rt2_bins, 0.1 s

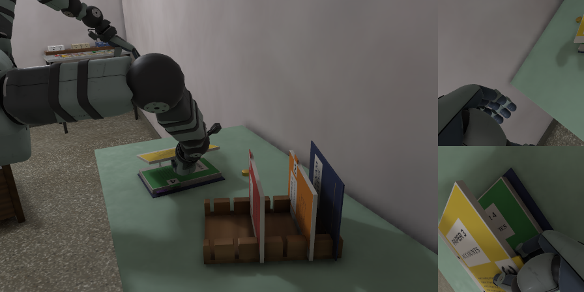R 491 7 84, 0 100 -3, 9 -3 -100, 3, tips 13 30 105, 17 46 105, 4 45 105, -11 45 101. L 466 402 278, -1 1 -100, -96 26 1, 50, tips 13 -8 105, 18 -70 105, 3 -71 105, -10 -71 102. Base. Camera 171 -893 488, 41 83 -37, 89 -46 -4

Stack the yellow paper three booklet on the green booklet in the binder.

0 128 128 128 128 128 128 255 128 128 128 128 128 128 128 128 128 128 128 128 128 128 128 128 128 128 97 128 128 128 128 128 128 128 128 128 128 128 128 128 128 128
